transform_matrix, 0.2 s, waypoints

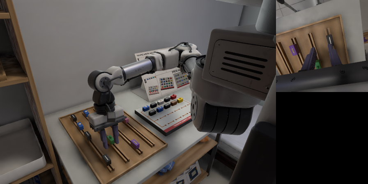R 515 130 87, -20 1 -98, 4 100 0, 32. Base. Camera 96 345 522, 70 -56 -45, -61 -79 2
matrix: -0.979 0.035 -0.201 0.515 0.034 0.999 0.009 0.130 0.201 0.002 -0.980 0.087; gripper: 0.032
base: 0.000 0.000 0.000

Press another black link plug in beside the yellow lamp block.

matrix: -0.980 -0.009 -0.199 0.505 -0.011 1.000 0.009 0.157 0.199 0.011 -0.980 0.066
